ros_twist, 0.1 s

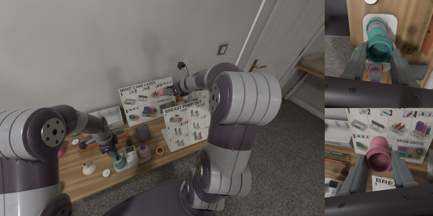R 499 -272 400, 73 26 -64, 34 -94 1, 42. L 395 90 187, 3 0 -100, 99 -12 3, 42. Base. Camera 13 -32 811, 65 -26 -71, -38 -93 0

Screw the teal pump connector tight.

right_twist: {linear: {x: 0.000, y: 0.000, z: 0.000}, angular: {x: 0.00, y: 0.00, z: 0.00}}
right_gripper: {position: 0.033}
left_twist: {linear: {x: 0.000, y: 0.000, z: 0.000}, angular: {x: 0.00, y: 0.00, z: -0.69}}
left_gripper: {position: 0.032}
cmd_vel: {linear: {x: 0.000, y: 0.000}, angular: {z: 0.00}}
